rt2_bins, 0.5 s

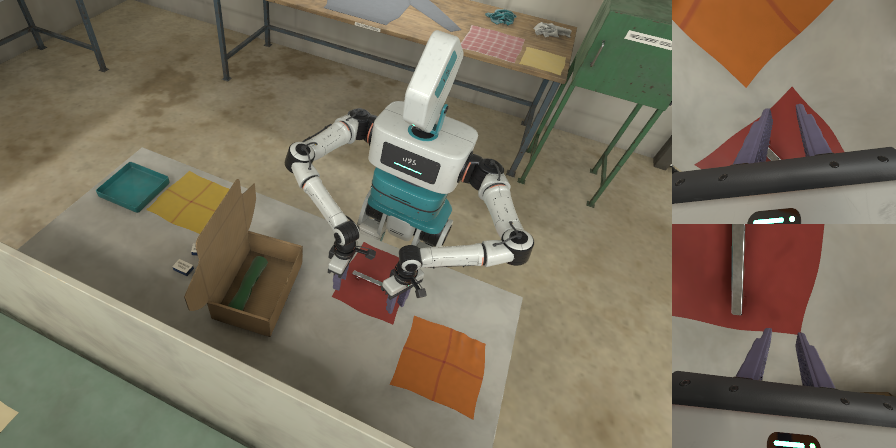R 495 -44 63, 0 -1 -100, 100 7 -1, 38. L 480 159 63, 1 1 -100, 89 -45 0, 38. Base. Camera 1275 281 1327, -59 -28 -75, -49 87 7

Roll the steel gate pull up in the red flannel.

0 128 140 103 129 128 128 179 131 118 103 126 129 187 180 128 128 128
